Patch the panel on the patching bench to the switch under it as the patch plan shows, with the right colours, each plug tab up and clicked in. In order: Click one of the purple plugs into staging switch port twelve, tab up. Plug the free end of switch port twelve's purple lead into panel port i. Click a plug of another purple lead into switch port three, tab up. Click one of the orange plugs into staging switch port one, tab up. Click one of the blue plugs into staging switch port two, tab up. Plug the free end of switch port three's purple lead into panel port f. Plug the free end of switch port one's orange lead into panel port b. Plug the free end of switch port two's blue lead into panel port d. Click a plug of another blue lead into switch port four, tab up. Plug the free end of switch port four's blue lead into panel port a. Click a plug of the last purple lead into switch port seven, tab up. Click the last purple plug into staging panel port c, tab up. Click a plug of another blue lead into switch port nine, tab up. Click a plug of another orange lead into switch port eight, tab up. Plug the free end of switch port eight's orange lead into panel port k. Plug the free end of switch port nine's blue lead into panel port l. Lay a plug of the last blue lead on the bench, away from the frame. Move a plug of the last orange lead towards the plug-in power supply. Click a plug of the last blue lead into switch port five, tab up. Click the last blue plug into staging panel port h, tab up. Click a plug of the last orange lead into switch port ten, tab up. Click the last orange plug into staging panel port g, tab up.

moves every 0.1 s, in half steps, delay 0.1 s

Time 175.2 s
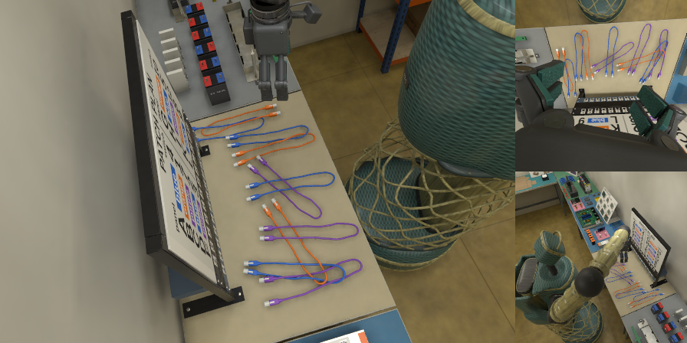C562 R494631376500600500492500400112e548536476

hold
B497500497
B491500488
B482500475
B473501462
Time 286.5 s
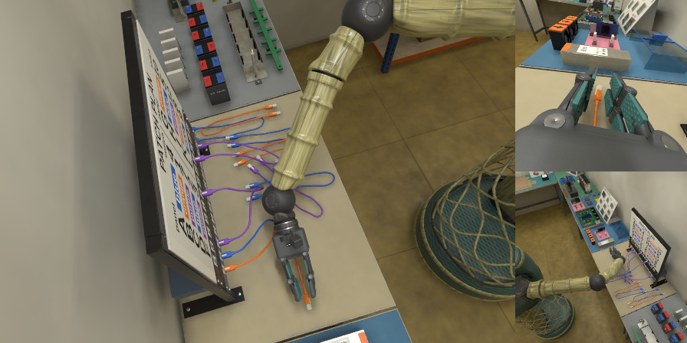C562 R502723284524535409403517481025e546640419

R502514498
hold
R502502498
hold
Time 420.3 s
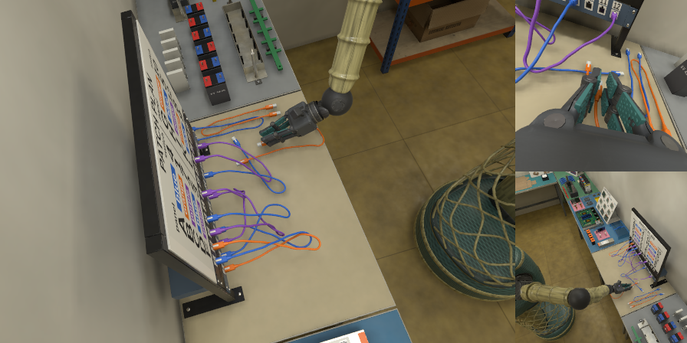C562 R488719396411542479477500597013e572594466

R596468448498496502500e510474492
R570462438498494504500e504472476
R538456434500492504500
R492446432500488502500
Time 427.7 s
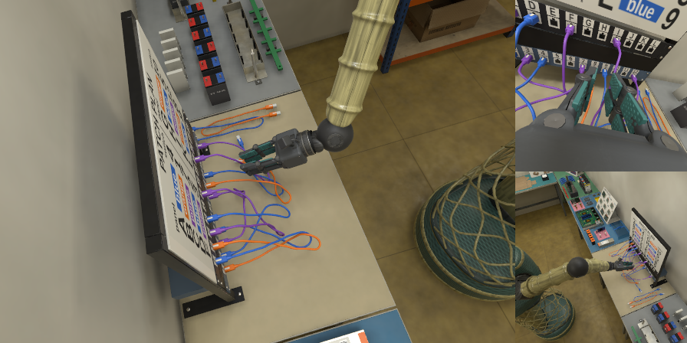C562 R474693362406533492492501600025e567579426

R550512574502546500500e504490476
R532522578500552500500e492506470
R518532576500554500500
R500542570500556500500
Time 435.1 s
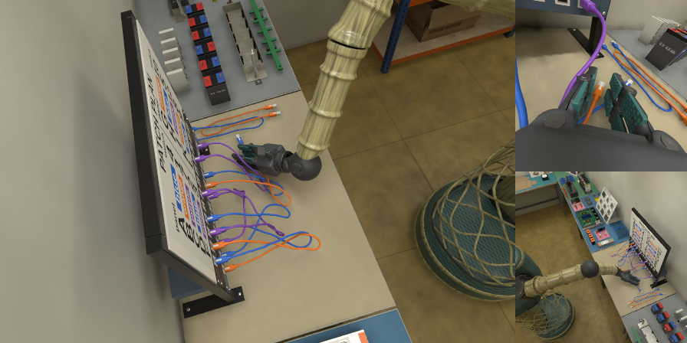C562 R461726385419541542547500589025e553605414

R502500500
hold
R500500502
R500498502500500500475
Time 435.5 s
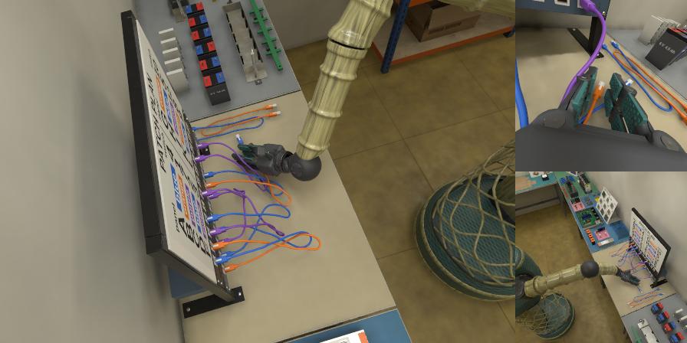C562 R461726385419541543547500588025e553605414

hold
hold
R500500498
hold
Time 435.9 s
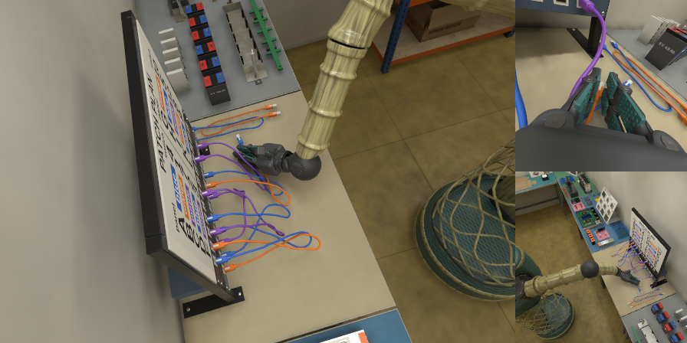C562 R461726386419541542547500588013e553605415

hold
R506494502500498500500
R514486508500496502500
R524470514502492504500
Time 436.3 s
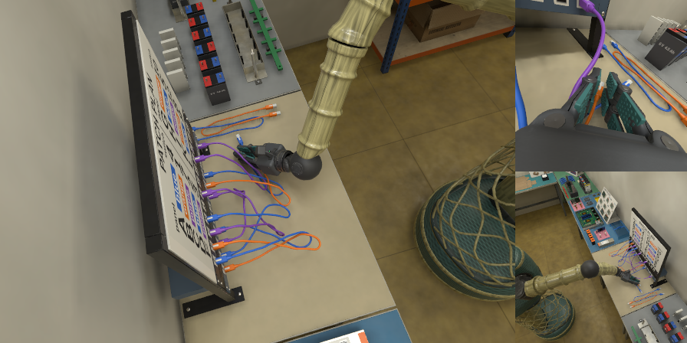C562 R462725386419541542546500589013e554605415

R530454520502484504500
R532432520502474502500
R530414518500466502500e546420580
R524404514500460504500e556420592
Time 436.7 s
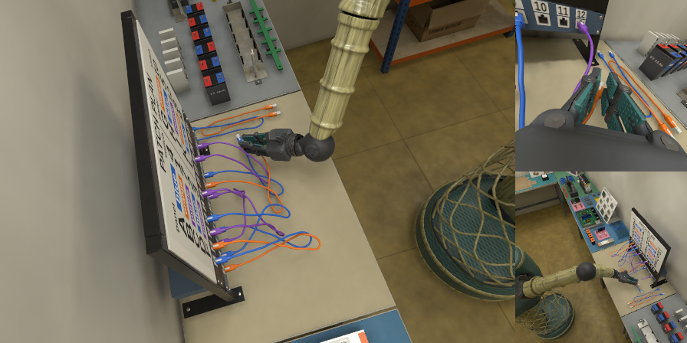C562 R468711390411538527529500596013e561590429

R514402508500456506500e560432600
R492408496500454504500
R470416486500454504500
R450422478500454504500
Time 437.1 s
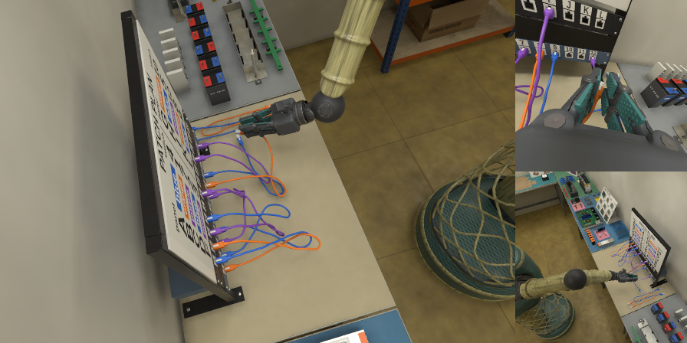C562 R468692390406535497496501600013e573579449

R440428474500454506500e524508576
R436440472498460506500
R436458472498468504500
R438480474498478504500
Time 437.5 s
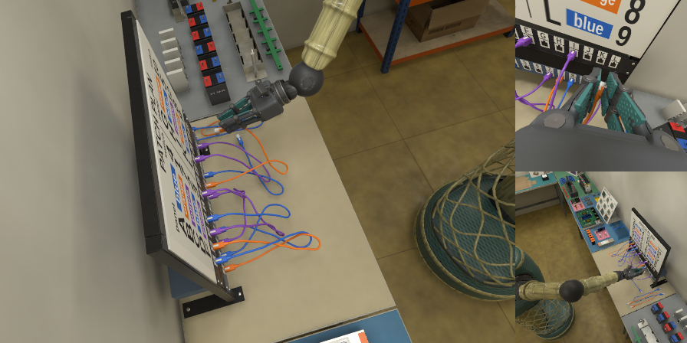C562 R455679384410532470468500595013e575583462

R442496476498486504500
R458502482500492504500
R476502488500496502500
R490500494
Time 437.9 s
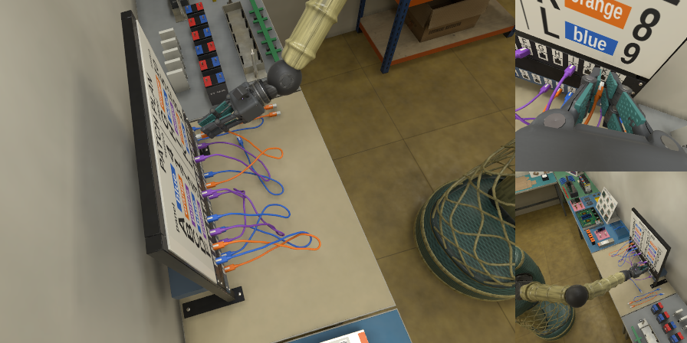C562 R445679381412530464462500592013e572591463

R494498494
hold
hold
hold
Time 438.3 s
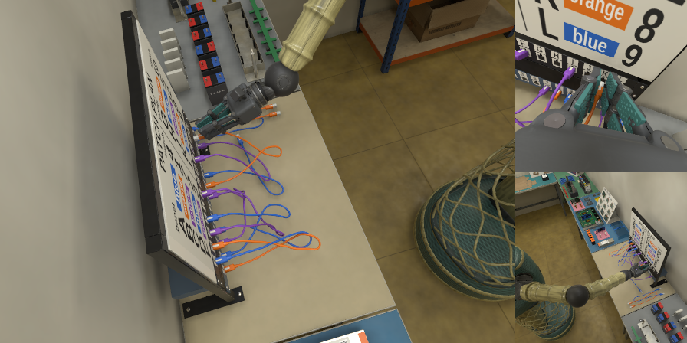C562 R445679380412530463462500592013e571591462

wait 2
R500500498
R498500498
R496498498
R496498498
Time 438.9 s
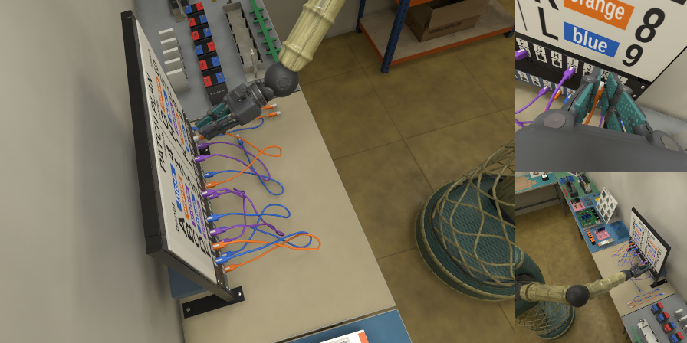C562 R444679380412530463462500592013e571592462

R496500496
R494500496
R492498496e496496486
R490496496e496496486
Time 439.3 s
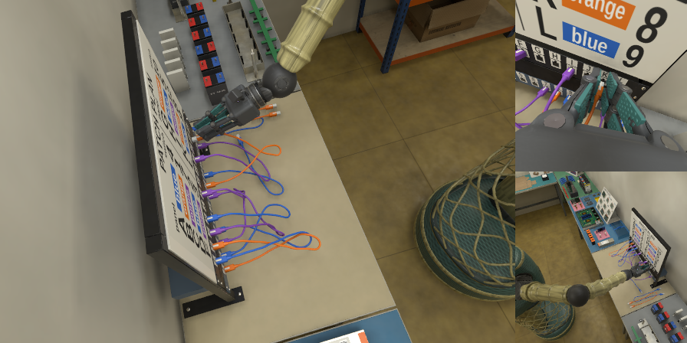C562 R443679380412530463462500592013e570592460

R490498496e496500490
R486498494e494506492
R486498494e494508496
Re494508498
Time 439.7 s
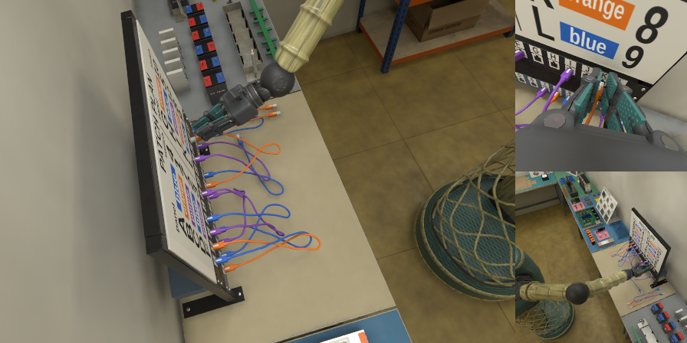C562 R442679380412532464462500592013e570591459

hold
hold
R498500496
R508500498
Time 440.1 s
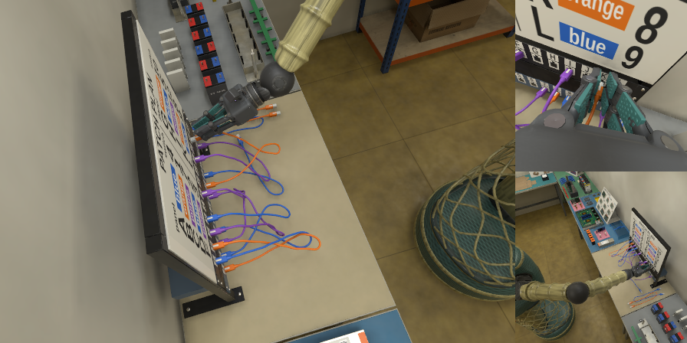C562 R442679380412532464462500593013e570590459

R512500500
R510498502
R506496504
hold
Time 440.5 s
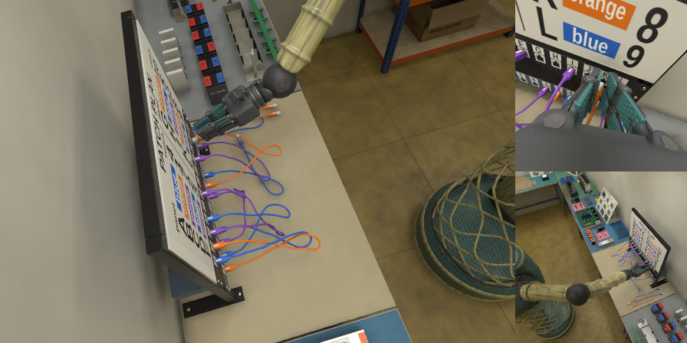C562 R443679379412530463462500592013e570591460

hold
hold
hold
hold
hold
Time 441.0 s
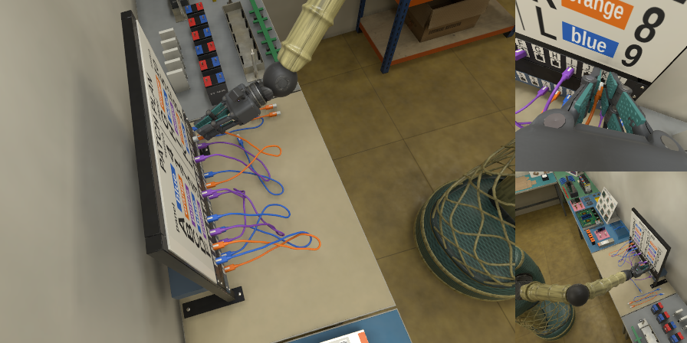C562 R444679380412530463462500592013e571591461

R502500496
R502498494
hold
hold
hold
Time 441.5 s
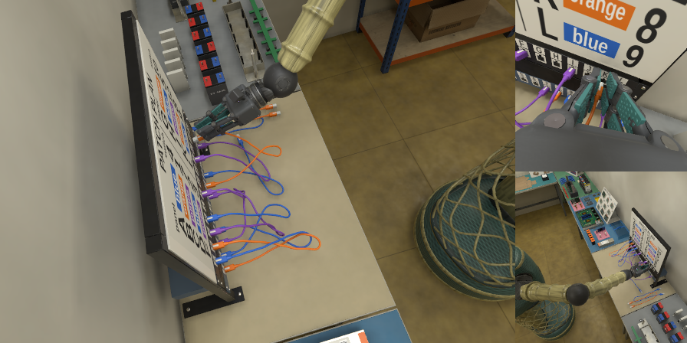C562 R444679380412530463462500592013e571591461

R500496498500504500500
R500494498500508502500
R500494496
R498496496
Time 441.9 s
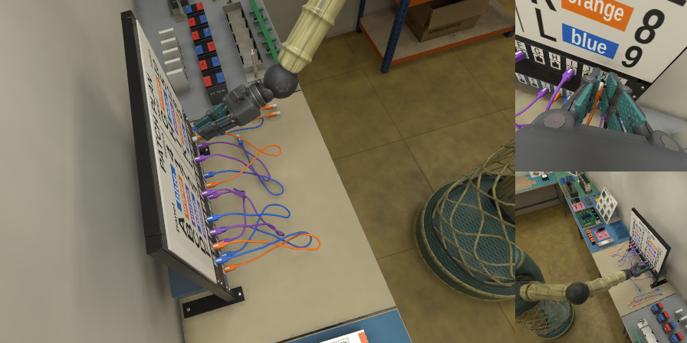C562 R444679380411530466464500593013e570589459

R494498498
R490500498
R490500496
R492498494
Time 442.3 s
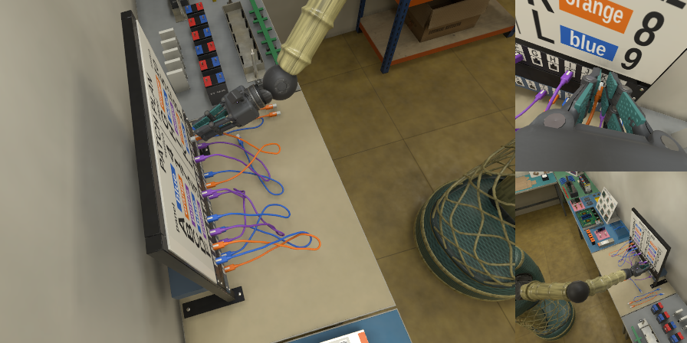C562 R442679379410529467465500594013e570590457

R494496494
hold
hold
R498498494
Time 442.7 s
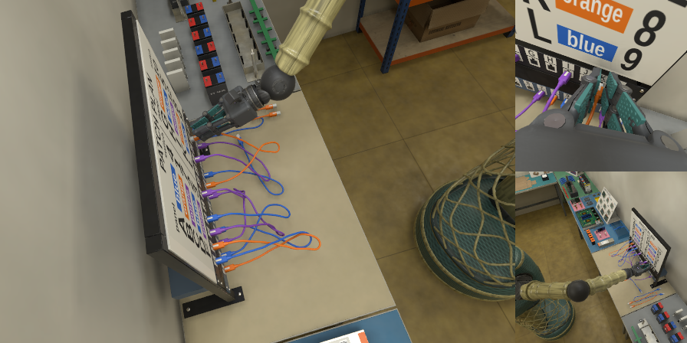C562 R441679379410530467465500594013e569589456

hold
R492498494
R490500492498498502500
R490500492
hold
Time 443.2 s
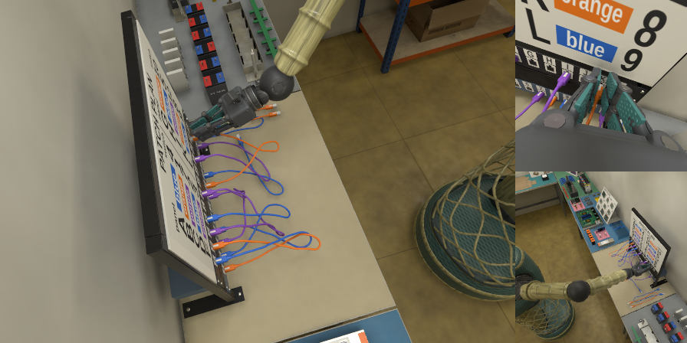C562 R441679379410529467465500594013e569591456

hold
R486500492496500500500
R480500490
R480502488502498502500
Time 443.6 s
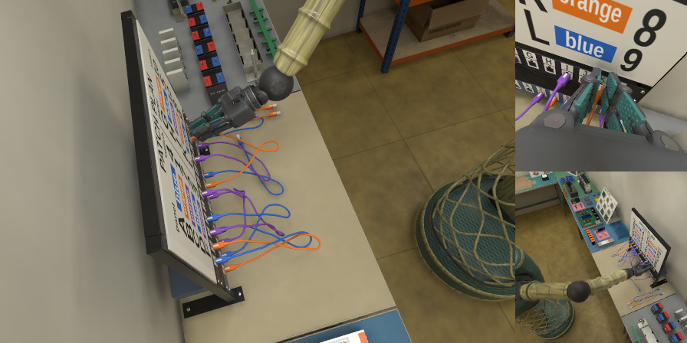C562 R440679379411530467466502594013e568591456

R482504486508498506500
R484502486
R486500488498498502500
R484502490492498500500
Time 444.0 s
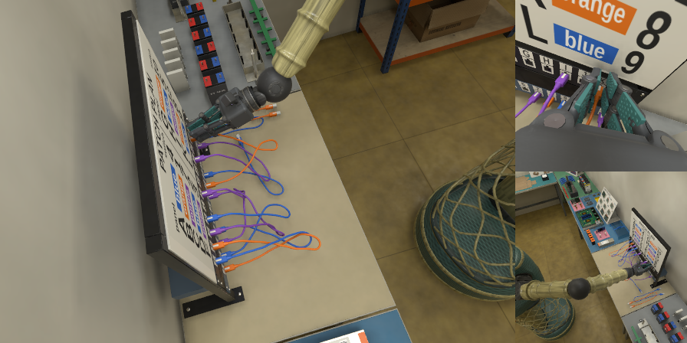C562 R439679378410531468466497594013e568590453

R484502490490498502500
R482502488496498502500
R480502486500498504500
R480502486
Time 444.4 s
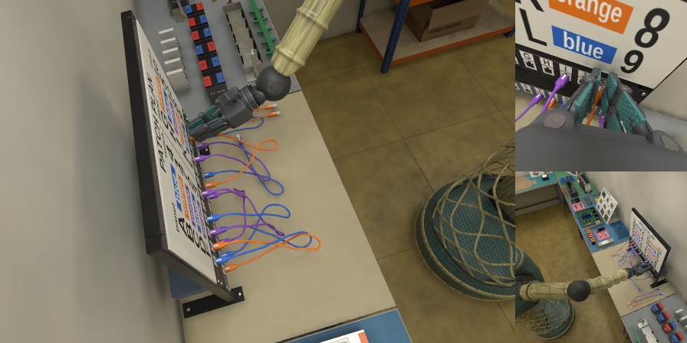C562 R439679379411531467466500594013e568591454

hold
hold
R494500492
R504500494
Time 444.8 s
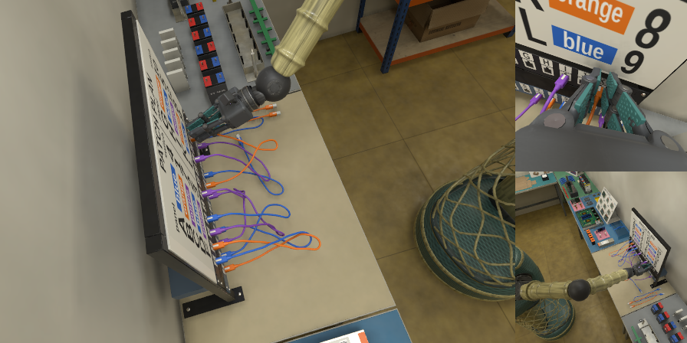C562 R439679378411531467466500594013e568591454

R506498496e502502506
Re500502500
R504498494500498500500
hold
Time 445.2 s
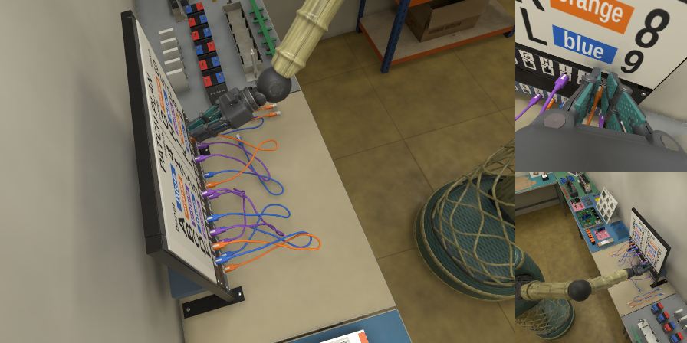C562 R439679379410529467466500594013e568591455

R504498496
hold
R504498496500498500512
hold
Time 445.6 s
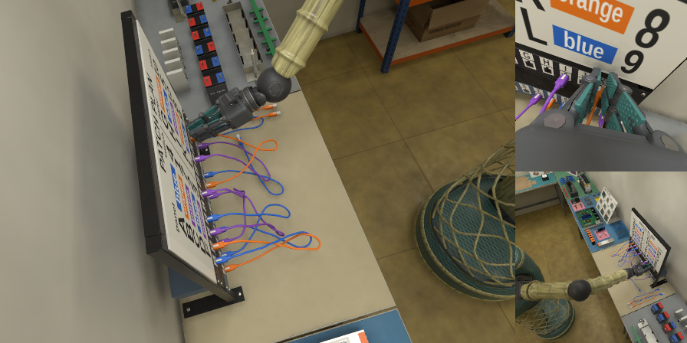C562 R439679379410529467465500594013e568591455

hold
hold
hold
hold
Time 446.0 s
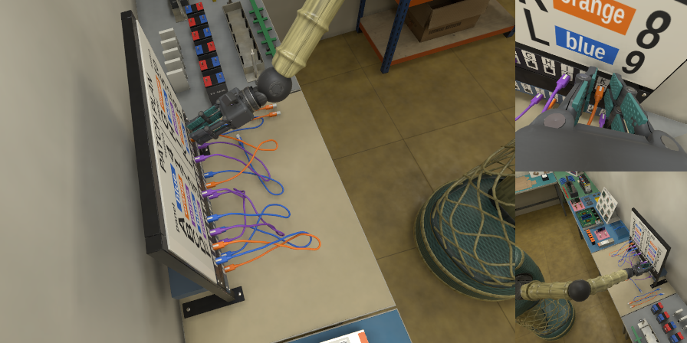C562 R439679378410529466465500594025e568591455

hold
R506496500
R510492502
R520484508500502500500
R532476514
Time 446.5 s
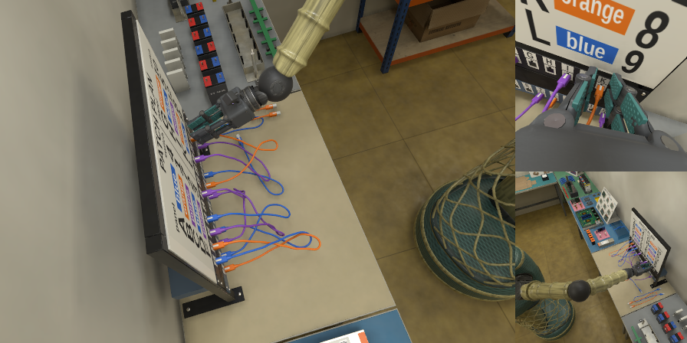C562 R440678379410529466465500594025e569590456

R548472532500504500500
R556476556500508498500
R560492572500512498500e544464544
R560512578502514498500e538474540
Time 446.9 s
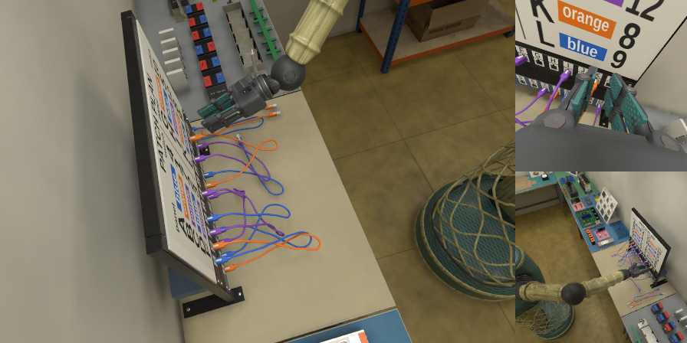C562 R449674386409529469468500595025e576584463

R558544572502516498500e524498538
R556572564500516498500e506520532
R552594552500518498500e488532514
R546602540500520498500e472538496
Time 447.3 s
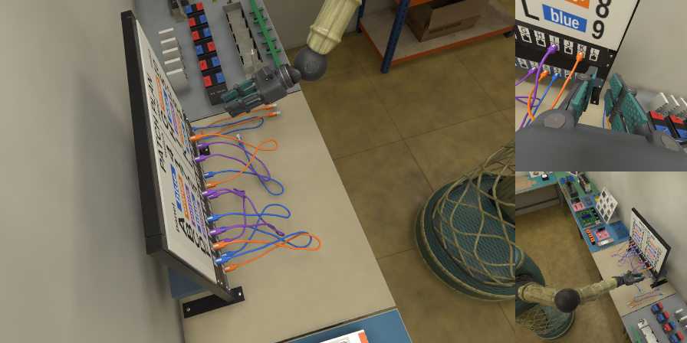C562 R463684402407531481480500598025e581585472

R538608520502526498500
R530610500502532498500
R520604488500536496500e430550410
R512590484500540498500
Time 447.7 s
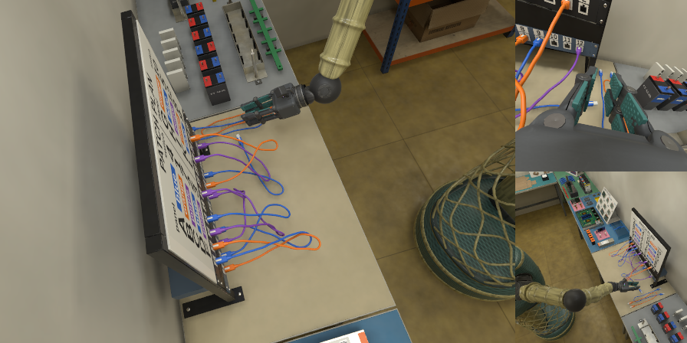C562 R470704406405532497497500600025e572592466

R504558480500544498500
R498532478500548498500
R492514474500550500500
R488508474500550500500
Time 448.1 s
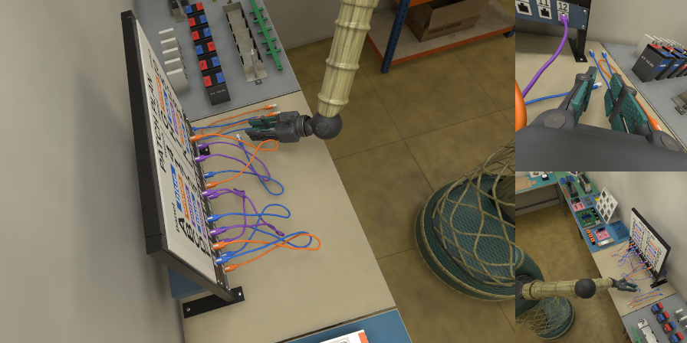C562 R471718403409533526528500596025e560601446

R484504476500550500500e472528408
R482502478500552500500
R480500480500552500500
R474500482500550500500
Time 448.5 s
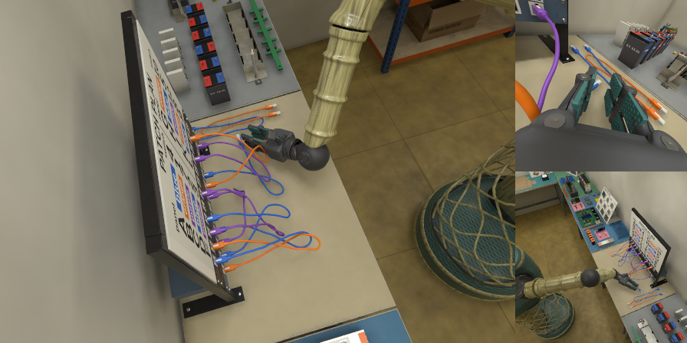C562 R468721398428533561565500576025e552610423

R468500486500548500500
R470498490500544500500
R478498492500532500500
R486498494500520500500
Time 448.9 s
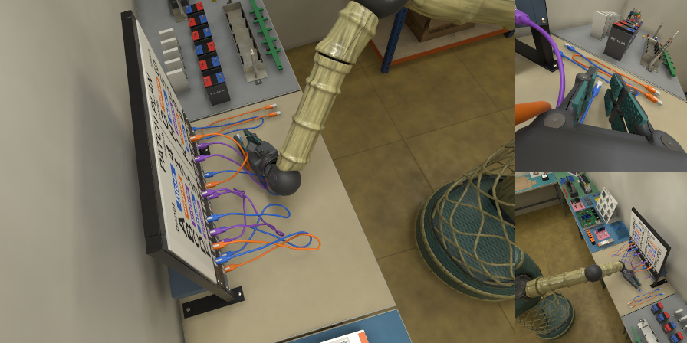C562 R461721395452534581586500550025e549620411

hold
R498496498500504500500
hold
hold
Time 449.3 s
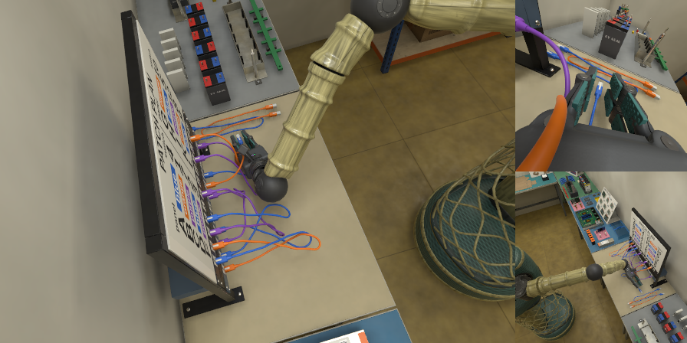C562 R460721395458534584590500544025e549622410

hold
hold
R500498502
hold
R500498504
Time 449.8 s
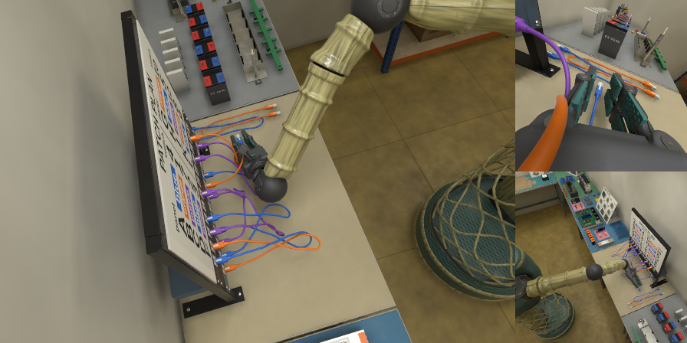C562 R460721395458534584590500544025e549622410

hold
hold
R500498496
hold
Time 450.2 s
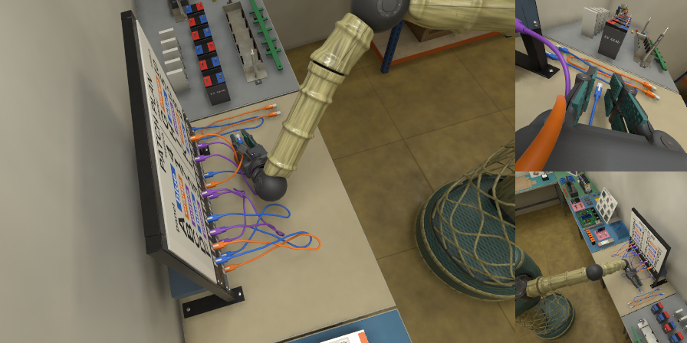C562 R460721396458534584590500544025e549622410

hold
R498504506500504500500
R496510512500506500500
R494520518498508500500
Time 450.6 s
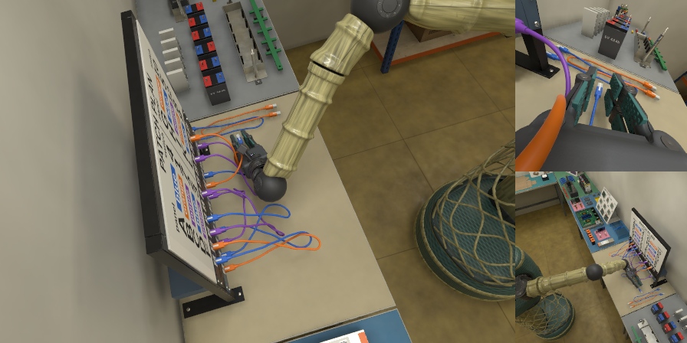C562 R460721396459534585590500544025e548623410

R494524520498510500500
R496518514
R498512506
R500504502
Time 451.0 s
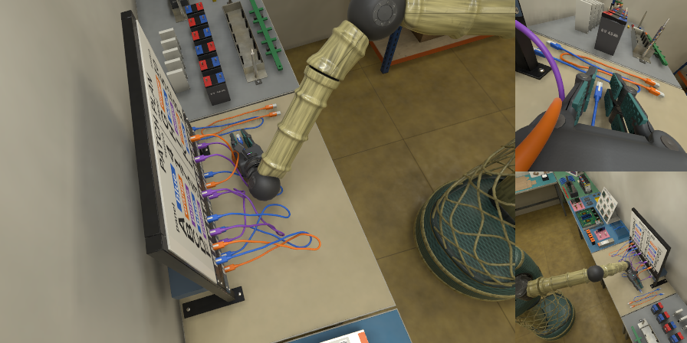C562 R458726399464535587592500538025e548628410

hold
R500500500
hold
hold
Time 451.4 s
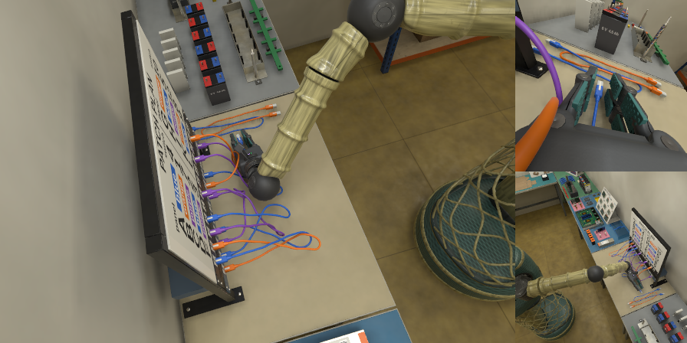C562 R458726400464535587592500539025e548628410

hold
R500500502
R500504504
R500504504
R500502502
hold
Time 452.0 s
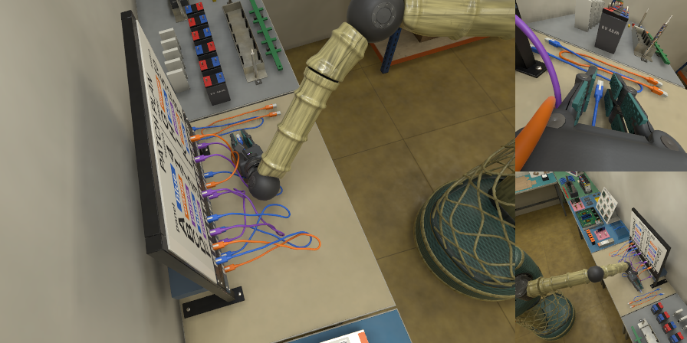C562 R458727400464535587592500539025e547629410

hold
hold
R500500500500502500475
hold
R500500500500500500500
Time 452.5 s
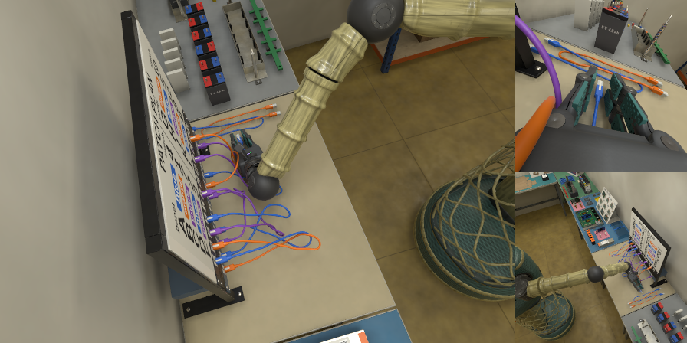C562 R458727400464535587593500538013e547629410

hold
hold
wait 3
R506492500500494500500
R512486498500484500500
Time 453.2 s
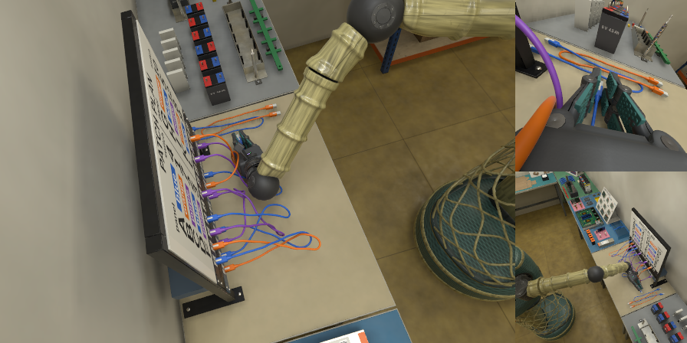C562 R458727400464535586592500539013e548628411

R522474498500470500500
R530470500500458500500
R530472506500452500500
R526478510500450500500
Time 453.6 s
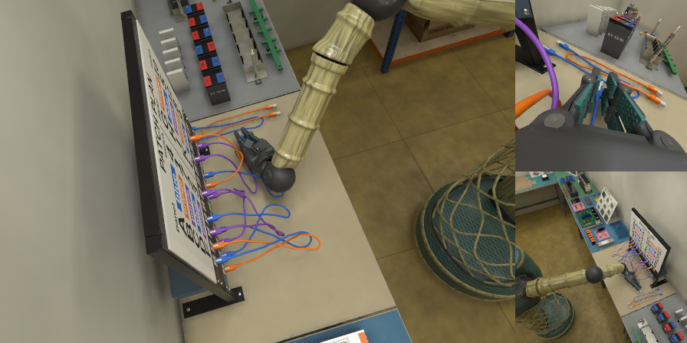C562 R463722400443534575580500561013e551614422

R524484512500450500500
R522486514500450500500
R522486518500448498500
R520482518500448498500e536460588
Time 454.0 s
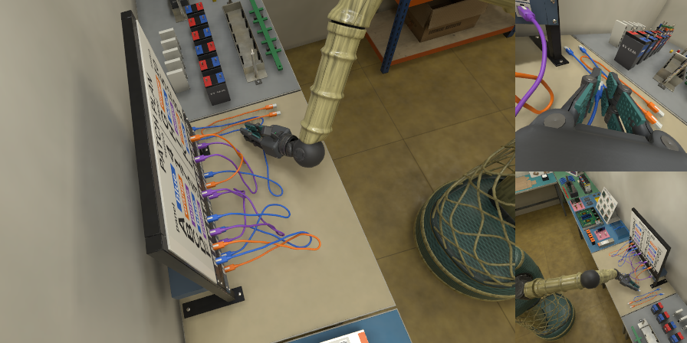C562 R467719403422534553556500583013e555606433

R512470516500448500500e542460592
R504452514500448500500e552458600
R492424512500450500500e566450610
R482400510500450500500e574450610
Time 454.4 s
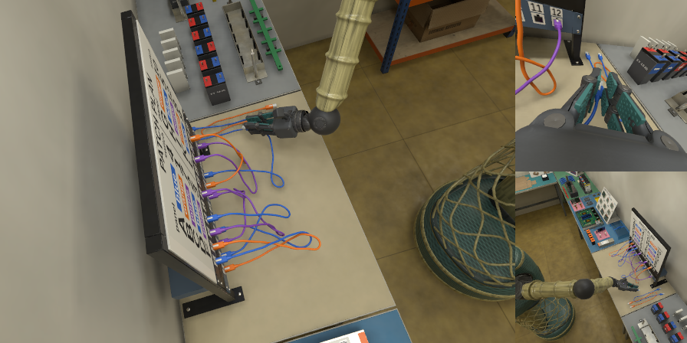C562 R470711406407535515516500599013e568594459

R470392496498456500500e570454590
R460398482500462502500e554466560
R450412462500470502500e528474520
R444426448500478500500
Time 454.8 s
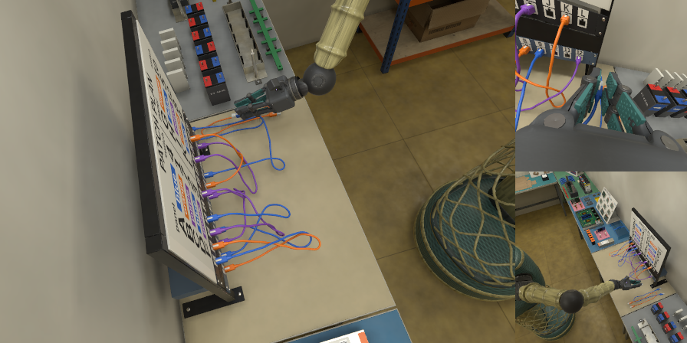C562 R464690404407534486485500599013e579586471

R440440442500484500500
R440456444500488500500
R440478452e472506454
R444494462500498502500e468512452
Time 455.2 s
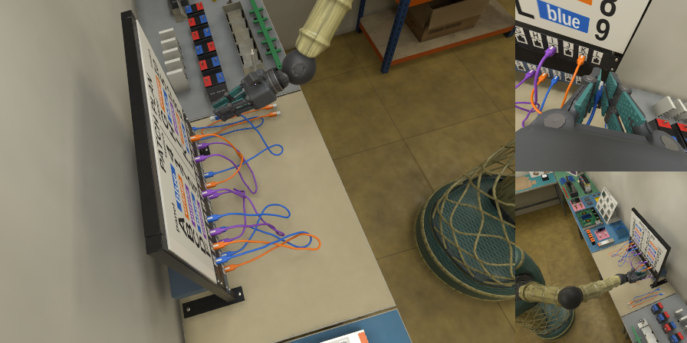C562 R452679394409535477475500597013e578584466

R458502470e474514464
R474500482e484510476
R488498492e492504488
R496498496e498502496
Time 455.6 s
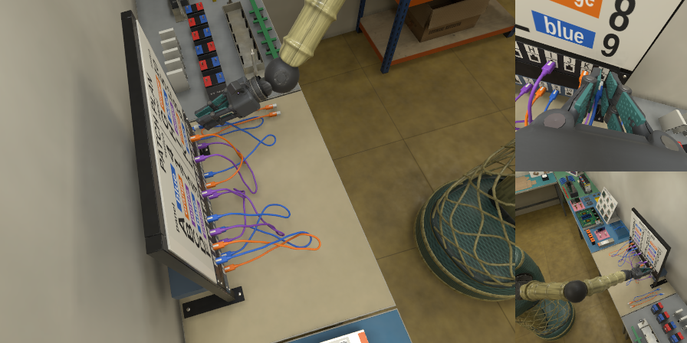C562 R443679388409534476474500597013e572586458

Re500500498
hold
hold
hold
